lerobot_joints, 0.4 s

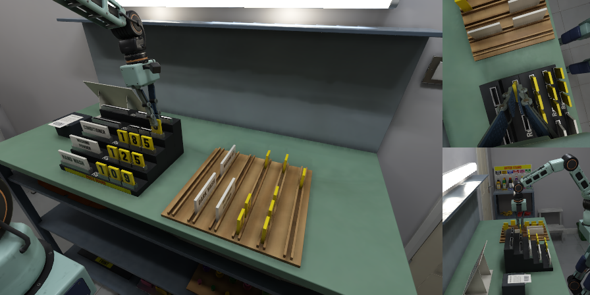R joints -31 30 -25 89 3 65 98, 541 77 183, -1 -17 -99, -100 1 1, 7. Torso joints 372. Base. Camera -7 -391 505, 78 32 -53, 39 -92 1
{"j1.pos": -31.2, "j2.pos": 30.2, "j3.pos": -24.7, "j4.pos": 88.9, "j5.pos": 3.1, "j6.pos": 65.3, "j7.pos": 98.4, "grip.pos": 5, "t1.pos": 372.0, "forward.pos": 0.0, "left.pos": 0.0, "turn_left.pos": 0.0}

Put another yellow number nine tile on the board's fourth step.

{"j1.pos": -31.0, "j2.pos": 30.8, "j3.pos": -24.5, "j4.pos": 89.5, "j5.pos": 3.3, "j6.pos": 64.1, "j7.pos": 98.4, "grip.pos": 0, "t1.pos": 372.0, "forward.pos": 0.0, "left.pos": -0.2, "turn_left.pos": 0.0}
